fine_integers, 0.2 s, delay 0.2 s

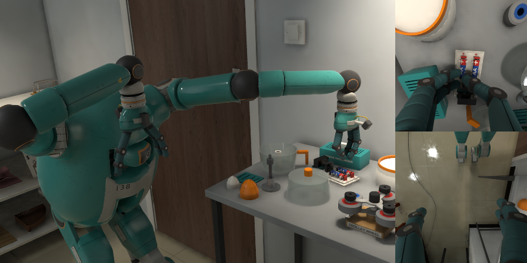R 353 -118 210, 0 0 -100, 0 100 0, 126, tips 0 -75 146, 12 74 147, -12 74 147. L 617 472 78, -1 0 -100, -23 -97 0, 1, tips 0 10 144, 12 -9 146, -12 -9 146. Base. Camera 1215 -751 643, -68 66 -33, 72 69 -8
35323,-11763,20963,7,31408,3,12610,0,-7489,14558,1151,7365,14673,-1152,7365,14673,61689,47177,7766,-31172,3636,112,117,0,968,14429,1151,-863,14577,-1152,-855,14572,0,0,0

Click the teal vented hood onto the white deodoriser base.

35352,-11716,20922,6,31412,-3,12610,0,-7487,14559,1152,7360,14675,-1152,7361,14675,58494,54040,11301,-31340,1229,91,2455,0,2118,14499,1152,-2044,14661,-1152,-2039,14655,5,3,1
